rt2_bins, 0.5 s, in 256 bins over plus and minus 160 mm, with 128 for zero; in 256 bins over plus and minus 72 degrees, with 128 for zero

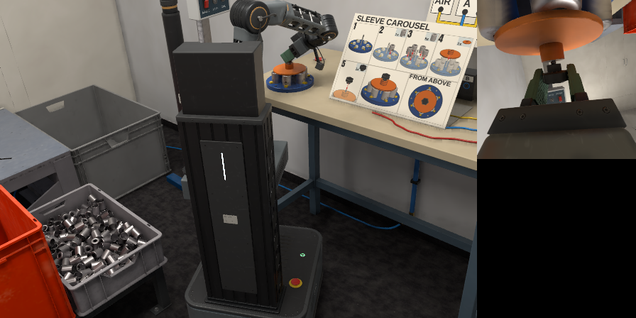R 375 -78 961, 19 78 -59, -97 23 0, 34. Base. Camera -1342 -443 1543, 82 29 -50, 28 -96 -9

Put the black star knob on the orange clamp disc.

0 129 128 128 128 128 72 255 128 128 128
